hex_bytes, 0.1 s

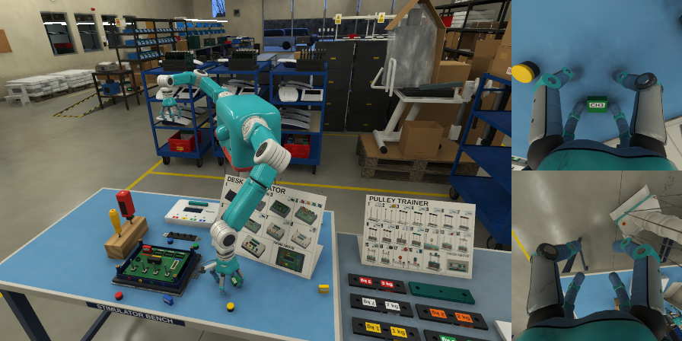R -515 477 1652, 1 100 0, 43 0 -90, 61, tips 0 -37 123, 37 0 123, 0 37 123, -37 0 123. L -115 792 698, 0 100 0, -96 0 28, 62, tips 0 38 123, 38 0 123, 0 -37 124, -38 0 123. Base. Camera 800, -1 45 89, 100 2 0

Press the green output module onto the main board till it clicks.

80080080080080080084E80080080080080080080080080080080080080480B825800800800830800800800800800800800800800800800800800800800
